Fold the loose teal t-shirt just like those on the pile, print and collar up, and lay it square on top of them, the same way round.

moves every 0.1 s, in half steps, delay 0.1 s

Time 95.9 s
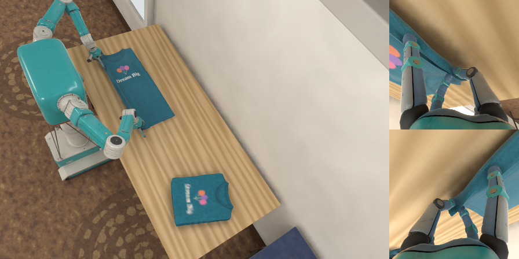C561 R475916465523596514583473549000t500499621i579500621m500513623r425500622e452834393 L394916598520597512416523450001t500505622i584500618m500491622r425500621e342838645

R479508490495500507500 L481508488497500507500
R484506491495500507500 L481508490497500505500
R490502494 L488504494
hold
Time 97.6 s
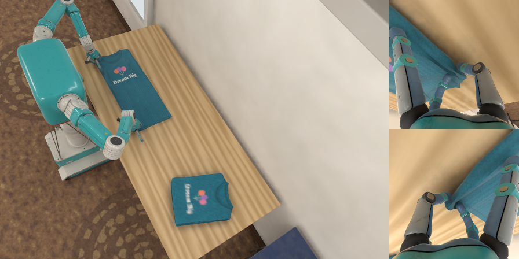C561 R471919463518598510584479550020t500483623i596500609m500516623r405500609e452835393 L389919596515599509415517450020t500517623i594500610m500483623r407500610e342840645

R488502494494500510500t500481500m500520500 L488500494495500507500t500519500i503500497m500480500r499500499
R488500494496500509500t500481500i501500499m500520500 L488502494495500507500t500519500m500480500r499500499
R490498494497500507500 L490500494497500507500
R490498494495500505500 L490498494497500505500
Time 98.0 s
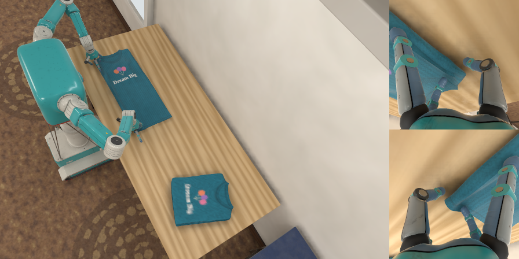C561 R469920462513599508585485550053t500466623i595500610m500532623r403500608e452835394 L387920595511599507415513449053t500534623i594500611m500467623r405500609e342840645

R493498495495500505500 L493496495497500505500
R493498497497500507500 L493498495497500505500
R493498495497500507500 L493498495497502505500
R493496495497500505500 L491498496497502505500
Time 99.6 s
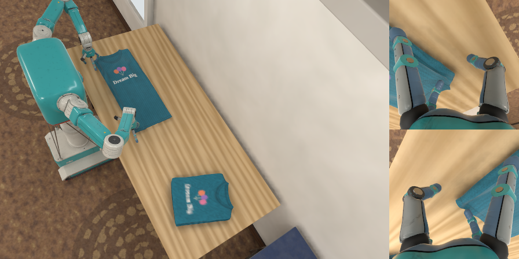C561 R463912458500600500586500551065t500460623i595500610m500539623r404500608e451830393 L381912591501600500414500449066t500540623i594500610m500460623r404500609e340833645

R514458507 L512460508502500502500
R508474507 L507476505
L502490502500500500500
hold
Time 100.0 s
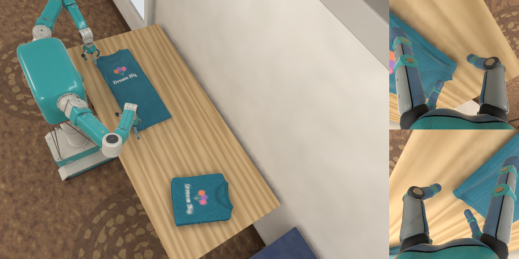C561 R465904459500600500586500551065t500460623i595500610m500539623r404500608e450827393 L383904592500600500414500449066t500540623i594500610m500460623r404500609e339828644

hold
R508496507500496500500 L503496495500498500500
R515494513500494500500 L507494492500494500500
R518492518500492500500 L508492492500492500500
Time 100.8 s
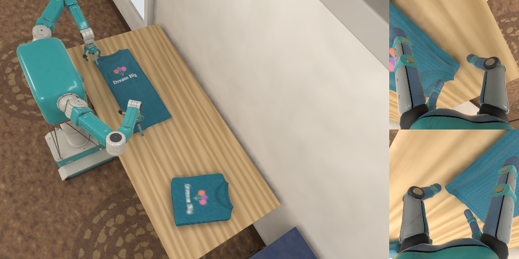C561 R470903465500600500582500557065t500460623i595500610m500539623r404500608e455830397 L386903590500600500418500443066t500540623i594500610m500460623r404500609e343828644

R520492533500486500500 L515492482500486500500
R520494536500484498500 L516494480500484500500
R521494540500482498500 L518494478500484500500
R520494545500482500500 L520494477500482500500e534494488
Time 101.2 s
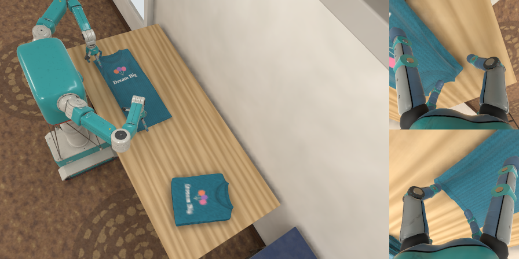C561 R475902472500600500576500565065t500460623i595500610m500539623r404500608e460833403 L389902586500600500425500434066t500540623i594500610m500460623r404500609e348829642

R519494547500480500500e526510543 L519494475500480500500e534496488
R517494549502478500500 L521494473500478500500e538502485
R516494554502478500500 L522494470500478498500
R517498556500478500500 L524496468500478498500
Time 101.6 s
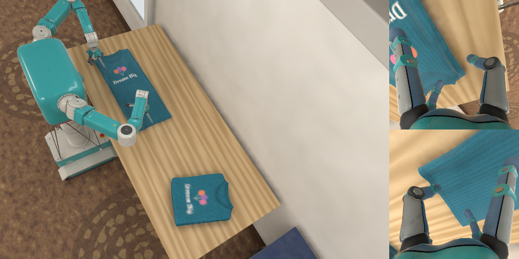C561 R479901483500600500565500576065t500460623i595500610m500539623r404500608e466836413 L394901581500600500435500424066t500540623i594500610m500460623r404500609e357828639

R517498558500476498500 L525498466500476500500
R516496562500474498500 L525498466498474500500
R513496561500474500500 L525496464498472500500
R514496562502472500500 L527496463500472500500
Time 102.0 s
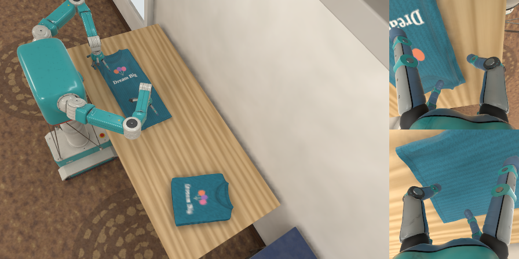C561 R483901496500600499549501587065t500460623i595500610m500539623r404500608e471839425 L400901574500600500451500413066t500540623i594500610m500460623r404500609e366830635

R514498562502470500500 L528498461500472500500
R511498569500470500500 L530498459500470500500
R509500578500468498500 L531500456500468500500
R507502587500464498500 L536502451500464498500e546502459
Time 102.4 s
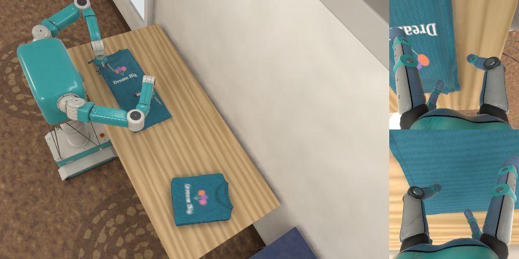C561 R487901510499600500529500596065t500460623i595500610m500539623r404500608e474841440 L407901565500600500471500404066t500540623i594500610m500460623r404500609e376831628

R504502593500462500500 L537502447500462498500
R503504596502462500500 L537504445500462500500
R499506595502462498500e483502598 L537504445498462500500
R494506585502464498500 L535506447498464500500
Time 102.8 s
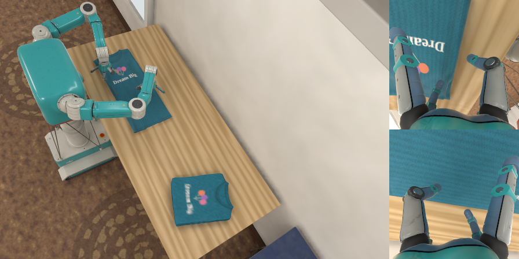C561 R488902531499600500501500600065t500460623i595500610m500539623r404500608e473844460 L415902554500600500499500400066t500540623i594500610m500460623r404500609e386832618

R491506578502466498500 L530508452500466500500
R488510566500468500500 L527510455500468500500
R486508554500472500500 L526508459500472498500
R483508545502476498500 L521510467500476498500
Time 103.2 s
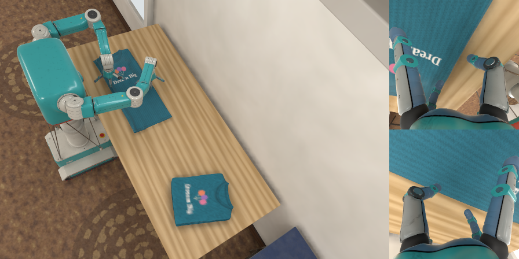C561 R487905548499600499474500597065t500460623i595500610m500539623r404500608e468846479 L423904543499600500526500403066t500540623i594500610m500460623r404500609e394835607

R484510536502480498500 L516512472500480500500
R486512530500482500500 L515514474500482500500
R488514527500482500500 L513514477500484500500
R487516523502484500500 L512514479500486498500
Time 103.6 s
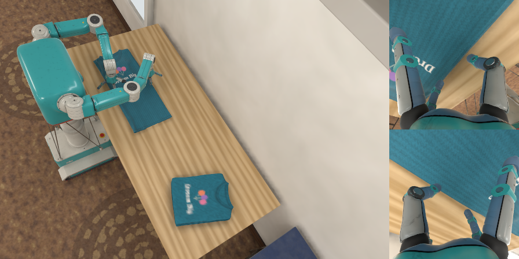C561 R484908557500600500459500591065t500460623i595500610m500539623r404500608e463847488 L427907537500600500542500409066t500540623i594500610m500460623r404500609e398837600

R488516521502488500500 L510514481500486498500
R489514517500490500500 L509514484500488500500
R490512512500490500500 L507514486500490500500
R493506508
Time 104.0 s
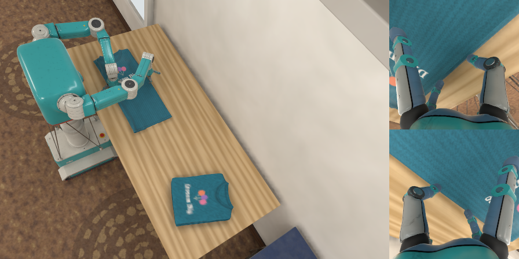C561 R481912562499600500449500586065t500460623i595500610m500539623r404500608e459850494 L430911533500600500551500414066t500540623i594500610m500460623r404500609e400840596

hold
R498496500500500498500
L500498498
L500498498
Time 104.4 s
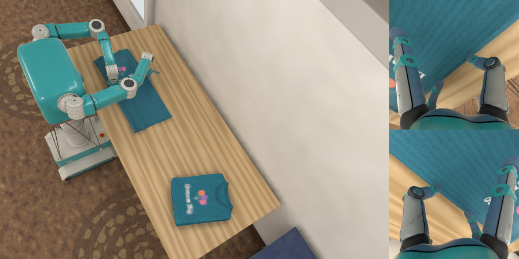C561 R481913563500600500447500585065t500460623i595500610m500539623r404500608e458850495 L431912532500600500553500415066t500540623i594500610m500460623r404500609e400841595

R500498498 L498500500
R502508498 L499508504
R503518497 L501520506
R504524499 L501526506
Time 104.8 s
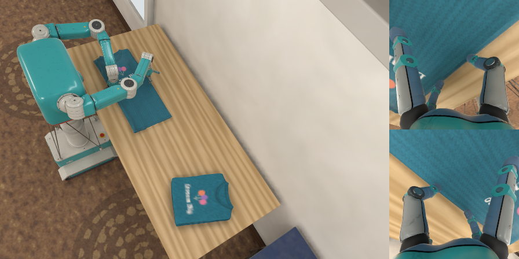C561 R481914563500600500447500585065t500460623i595500610m500539623r404500608e458851495 L431913532500600500553500415066t500540623i594500610m500460623r404500609e400842595

R502524500 L501526504
R500524498 L498524502
R500520498 L498522500
R500516500 L500516498
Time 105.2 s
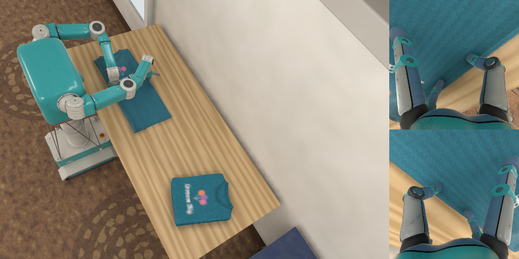C561 R482920563500600500447500585065t500460623i595500610m500539623r404500608e456854496 L431920534500600500553500415066t500540623i594500610m500460623r404500609e400845595

R498510500 L500510498
R498506498 L498506500
hold
Rm500501501 Lt500501500
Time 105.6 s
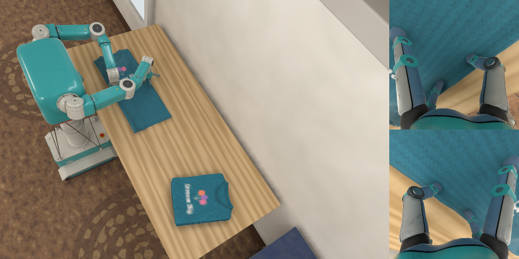C561 R482922563500600500447500585066t500460623i595500610m500539623r404500608e456855497 L431922533500600500553500415066t500539623i594500610m500460623r404500609e400847594

Rt500501500m500502501
Lm500501501
L500504500
R500504498t500505500i501500499m500497501 Lt500496500i502500498m500504501
Rm500495500 Lt500495500m500505500
Rt500505500
Rt500505500m500495500 Lt500495500m500505500
Rt500505500m500495500 Lt500495500
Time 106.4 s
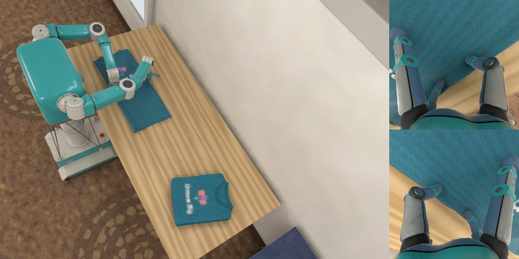C561 R482922563500600500447500585060t500463623i595500610m500537623r404500608e456855497 L431922533500600500553500415060t500536623i594500611m500462623r404500609e400847594

Rt500505500 L498502500t500495500m500504501
Rt500505500m500496500 Lt500495500m500499501
Rt500505500m500496500 Lt500495500
Rt500505500m500496500 Lt500495500m500499500
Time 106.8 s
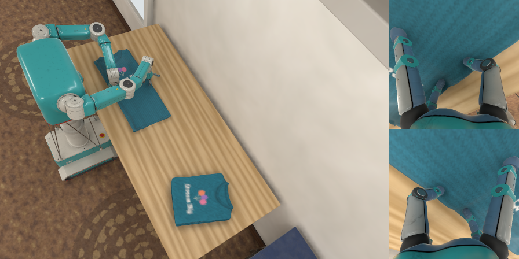C561 R482922563500600500447500585053t500468623i595500610m500534623r404500608e456855497 L431922533500600500553500415054t500531623i594500611m500464623r404500609e400847594

Rt500505500m500496500 Lt500495500
Rt500505500m500496500 Lt500495500
Rt500505500m500496500 Lt500495500
Rt500505500m500501501 Lt500494500
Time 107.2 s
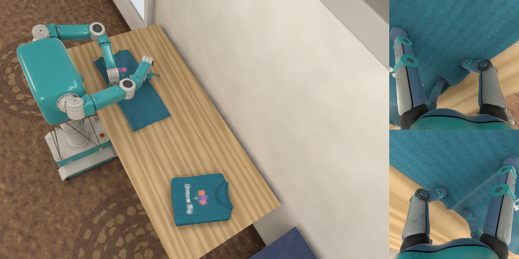C561 R482922563500600500447500585046t500472623i595500610m500532623r404500608e456855497 L431922533500600500553500415050t500526623i594500611m500463623r404500609e400847594

Rt500505500m500501500 Lt500494500
Rt500505500 Lt500494500
Rt500505500 Lt500494500
Rt500505500 Lt500494500
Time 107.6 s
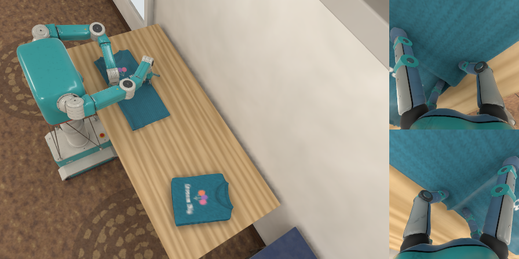C561 R482922563500600500447500585040t500478623i595500610m500532623r404500608e456855497 L431922533500600500553500415044t500520624i594500611m500463623r404500609e400847594

Rt500505500 Lt500494500
Rt500505500m500501501 Lt500494500
R498504498t500505500 Lt500494500
Rt500505500 Lt500494499
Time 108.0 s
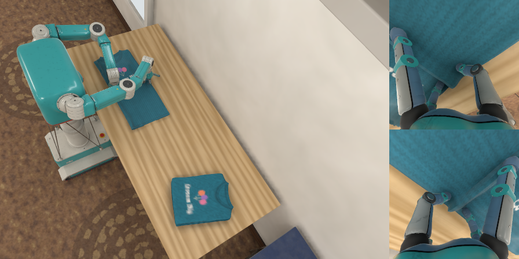C561 R482922563500600500447500585035t500484623i595500610m500532623r404500608e456855497 L431922533500600500553500415037t500513624i594500611m500463623r404500609e400847594

Rt500505500 Lt500494499
Rt500505500 Lt500494500
Rt500505500
Rt500505500 Lt500495500
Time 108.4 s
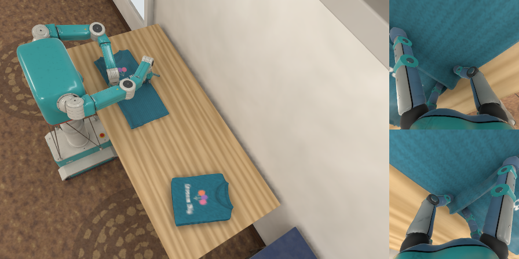C561 R482922563500600500447500585029t500490623i595500610m500532623r404500608e456855497 L431922533500600500553500415031t500507623i594500611m500463623r404500609e400847594

Rt500504500 Lt500494500
Rt500504500 Lt500494500
Rt500504500 Lt500494496m500509499
Rt500504500 Lt500483487i499500500m500529491r502500502
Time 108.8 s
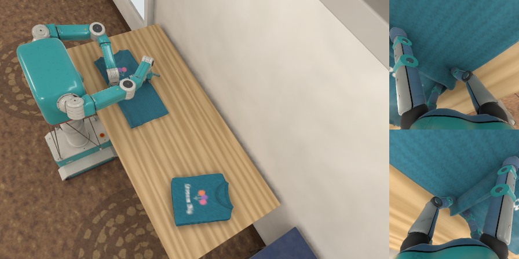C561 R482922563500600500447500585023t500495623i595500610m500532623r404500608e456855496 L431922533500600500553500415025t500501624i594500611m500462623r404500609e400847594

Rt500504500 Lt500475476i497500502m500543478r504500503
Rt500504500 Lt500476478i495500504m500541475r505500504
Rt500510493i500500499m500483494r501500501 Li496500503m500536477r505500504
Rt500520483i498500502m500466483r504500503 Lt500480481i497500502m500535478r505500504
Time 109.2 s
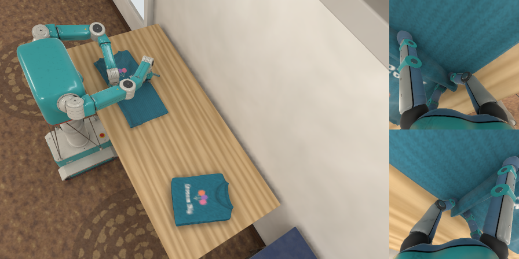C561 R482922563500600500447500585018t500500623i595500610m500531623r404500609e456855496 L431922534500600500553500415003t500492617i588500615m500475620r408500612e400847594

Rt500525474i496500504m500457471r506500505 Lt500479481r506500504
Rt500522479i495500504m500463475 Lm500536477r506500504
Rt500521480i495500504m500465476r505500504 Lt500479480i501500499r506500504
Ri495500504m500465477r505500504 Lr506500503
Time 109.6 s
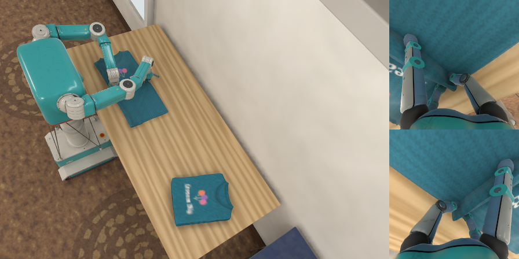C561 R482922563500600500447500585003t500506618i590500614m500523619r409500613e456856496 L431922533500600500553500415003t500491618i583500619m500474620r415500616e400847594

Rr506500504 Lr506500503
Rr506500504 Li503500498r506500503
Rr504500502
Ri499500501r504500502 Lr504500502
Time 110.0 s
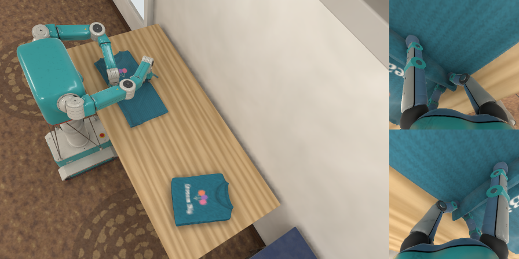C561 R482922563500600500447500585003t500506618i586500617m500523620r416500618e456856497 L431922533500600500553500415003t500491618i581500620m500474620r421500620e400847594

Rr504500502 L498500500
R500492498r505500502 L498492500
R498482500r505500502 L497484503
R496472501m500465476r504500502 L495476503m500537476
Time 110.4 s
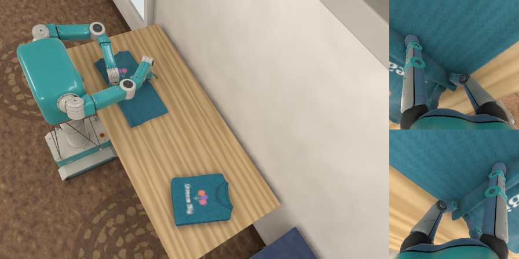C561 R482921563500600500447500585003t500506619i584500618m500522620r421500620e456855496 L431921534500600500553500415003t500491618i582500620m500474620r424500621e400846594

R495466503r503500501 L493470504
R495464505t500522479r502500501 L493466504
R493464506 L491466506
R489462507 L489464507
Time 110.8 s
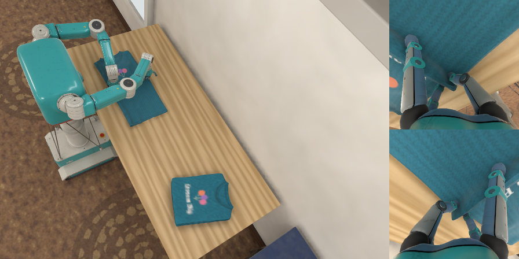C561 R481915564500600500447500585003t500505619i584500618m500522620r425500622e457852496 L430915535500600500553500415003t500491618i582500619m500474620r424500621e399843596

R487462507m500465476e503474503 L487462507
R487462507 L488462509
R488462509 L486464509
R484464510 L484464510
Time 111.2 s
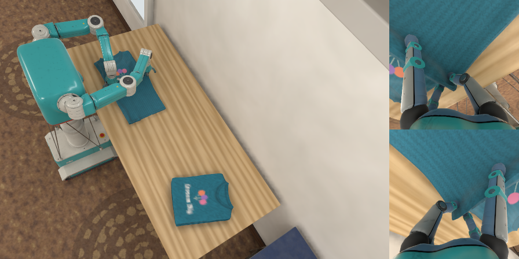C561 R478907566500600500447500585003t500505619i584500618m500522620r425500622e457847497 L427907537500600500553500415003t500491618i582500619m500474620r424500621e398838600

R482466510 L484466510
R483468508 L484468510
R486470509 L485472507
R485474507 L485476507
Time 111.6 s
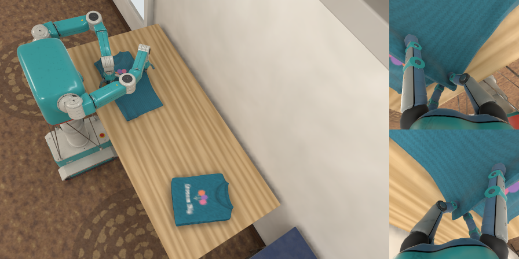C561 R475900568500600500447500585003t500505619i584500618m500522620r425500622e456844498 L424900539500600500553500415003t500491618i582500619m500474620r424500621e396834603

R487480505 L487480507
R493488504 L493486504
hold
hold
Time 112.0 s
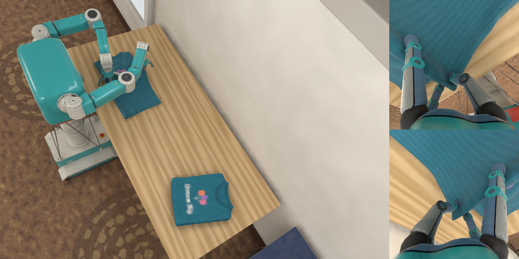C561 R473897569500600500447500585003t500505619i584500618m500522620r425500622e456842499 L422897540500600500553500415003t500491618i582500619m500474620r424500621e395831605

hold
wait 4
R500494498 L498494500
R500486498e498498500 L498488500e498490500
R498474500e494492501 L500476498e498482498
